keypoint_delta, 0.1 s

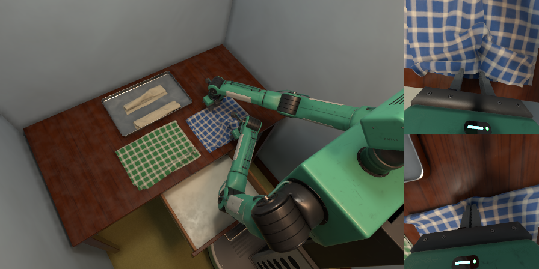R 156 1182 837, -2 100 3, 83 0 56, 2. L 285 1177 667, -16 95 26, 83 -1 56, 37. Base. Camera 1996, 8 87 49, 100 -9 0

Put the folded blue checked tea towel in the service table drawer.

R500503500505500502497500496 L498504501 B500500500
